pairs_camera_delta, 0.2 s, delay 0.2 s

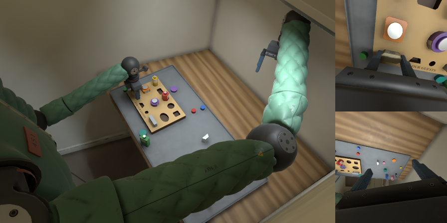R 417 -148 974, -10 75 65, 85 40 -33, 110. L -174 -97 1333, 1 57 82, 51 70 -50, 51. Camera 1085, -1 -57 -82

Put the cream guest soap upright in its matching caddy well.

R: position x=+0 y=+0 z=+0 | L: position x=+0 y=+0 z=+1 rotation rx=+0.2 ry=+0.2 rz=-0.1 grip=+15
